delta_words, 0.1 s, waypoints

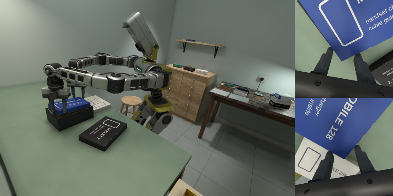R -402 423 838, 2 100 -5, -99 1 -16, 44. L -415 412 641, 0 100 -6, 99 1 15, 44. Base. Camera 526, 5 41 91, 99 -11 0

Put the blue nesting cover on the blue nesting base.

R down 5 near 3 tipaway 0 close 1 L right 1 down 6 away 3 tipaway 1 close 1 B500500500
